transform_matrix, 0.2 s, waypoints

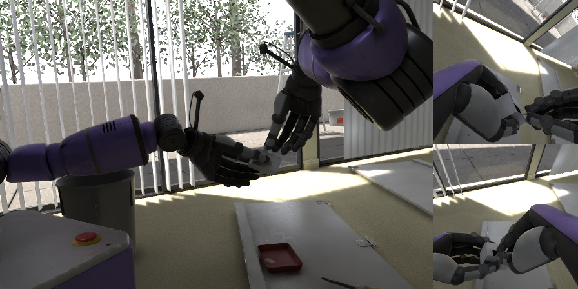R 958 -169 341, -22 40 -89, 97 18 -16, 0, tips 26 73 216, 36 92 219, 7 88 217, -22 88 213, -48 91 191. L 949 -124 280, 53 -79 -31, -69 -62 38, 54, tips 26 -41 217, 36 -121 219, 7 -121 219, -22 -115 213, -48 -118 191. Camera -57 -600 505, 84 53 -15, 53 -85 -6
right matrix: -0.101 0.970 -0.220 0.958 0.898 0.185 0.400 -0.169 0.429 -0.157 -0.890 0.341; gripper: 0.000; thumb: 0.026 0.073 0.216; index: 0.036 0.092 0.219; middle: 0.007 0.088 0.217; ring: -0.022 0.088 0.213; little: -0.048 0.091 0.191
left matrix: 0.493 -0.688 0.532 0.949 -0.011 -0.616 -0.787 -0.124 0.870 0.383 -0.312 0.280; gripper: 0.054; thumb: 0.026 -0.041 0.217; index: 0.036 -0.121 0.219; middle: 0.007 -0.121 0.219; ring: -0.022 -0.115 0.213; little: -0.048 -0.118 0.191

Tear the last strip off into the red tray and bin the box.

right matrix: -0.071 0.972 -0.223 0.958 0.890 0.163 0.425 -0.171 0.450 -0.168 -0.877 0.340; gripper: 0.001; thumb: 0.028 0.088 0.211; index: 0.036 0.081 0.215; middle: 0.007 0.086 0.216
left matrix: 0.493 -0.688 0.532 0.949 -0.011 -0.616 -0.787 -0.124 0.870 0.382 -0.312 0.280; gripper: 0.039; thumb: 0.026 -0.055 0.215; index: 0.037 -0.113 0.218; middle: 0.008 -0.117 0.218; little: -0.048 -0.119 0.191
